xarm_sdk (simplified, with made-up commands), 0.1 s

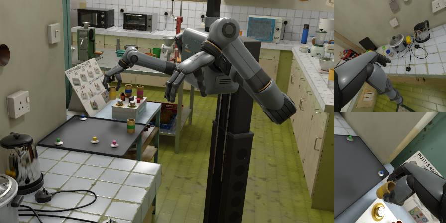R 346 -531 188, 1 0 -100, 96 -27 1, 32, tips 17 21 123, 26 69 125, 6 70 124, -13 42 56. L 382 471 457, 0 0 -100, -100 0 0, 96, tips 17 13 122, 29 -106 123, 6 -107 125, -18 -107 121. Base. Camera 879 1476 791, -38 -87 -33, -92 38 5
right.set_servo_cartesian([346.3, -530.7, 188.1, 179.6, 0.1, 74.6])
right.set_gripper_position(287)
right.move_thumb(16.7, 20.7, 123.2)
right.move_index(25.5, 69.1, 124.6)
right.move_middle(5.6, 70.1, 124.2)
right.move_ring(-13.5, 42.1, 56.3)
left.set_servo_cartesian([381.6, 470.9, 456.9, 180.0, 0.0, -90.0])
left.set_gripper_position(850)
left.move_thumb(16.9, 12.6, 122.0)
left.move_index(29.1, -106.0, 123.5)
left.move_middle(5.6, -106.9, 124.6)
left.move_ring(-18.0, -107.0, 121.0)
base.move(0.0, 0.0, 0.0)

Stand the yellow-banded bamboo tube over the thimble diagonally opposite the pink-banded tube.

right.set_servo_cartesian([316.8, -553.6, 186.3, 179.6, 0.0, 71.2])
right.set_gripper_position(158)
right.move_thumb(18.9, 38.8, 119.1)
right.move_index(24.6, 59.5, 122.4)
right.move_middle(5.6, 61.8, 121.9)
right.move_ring(-13.3, 41.7, 57.0)
left.set_servo_cartesian([381.5, 471.1, 456.9, 180.0, 0.0, -90.0])
